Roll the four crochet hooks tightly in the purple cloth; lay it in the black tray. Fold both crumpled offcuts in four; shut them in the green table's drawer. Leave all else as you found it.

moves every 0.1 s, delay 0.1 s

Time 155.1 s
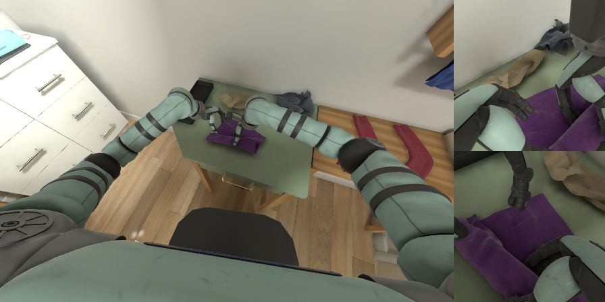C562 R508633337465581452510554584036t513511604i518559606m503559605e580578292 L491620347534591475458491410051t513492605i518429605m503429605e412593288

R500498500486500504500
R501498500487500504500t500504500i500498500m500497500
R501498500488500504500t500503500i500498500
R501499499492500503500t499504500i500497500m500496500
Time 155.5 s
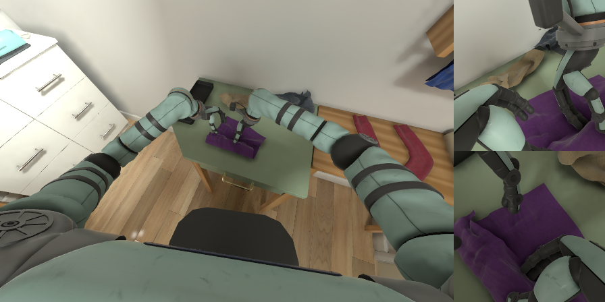C562 R507632337459566437506571570027t513517604i518555605m503556605e575577294 L491620347534591475458491410051t513492605i518429605m503429605e412593288

Rt499505500i500497500m500495500
Ri500497500
Rt500504500i500497500m500495500
R500498499500500500500t500504500i500497500m500495500
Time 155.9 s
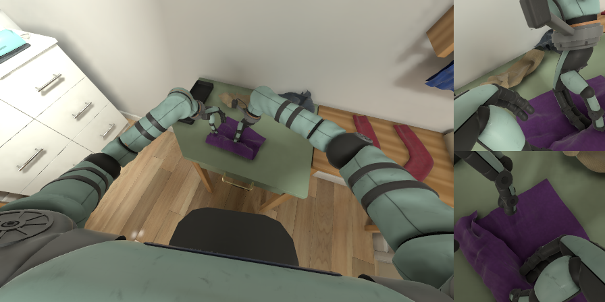C562 R507632337458560432504576565018t513521604i518552605m503552605e573577294 L491620347534591475458491410051t513492605i518429605m503429605e412593288

Rt500504500i500497500m500495500
Rt500505500i500496500m500495500
Rt500504500m500495500
Rt500504500i500496500m500495500
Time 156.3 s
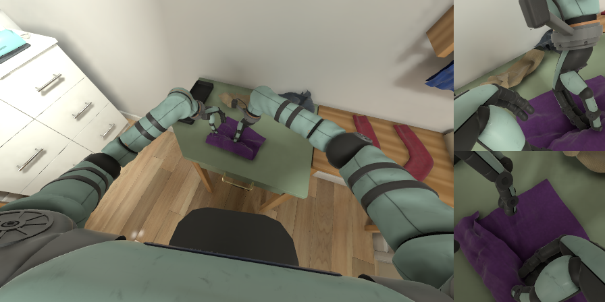C562 R507632337458560432504576565009t513526604i518548605m503546605e573577294 L491620347534591475458491410051t513492605i518429605m503429605e412593288

Rt500505500i500496500m500495500
Ri500496500m500495500
Rt500505500i500496500
Rt500505500i500496500
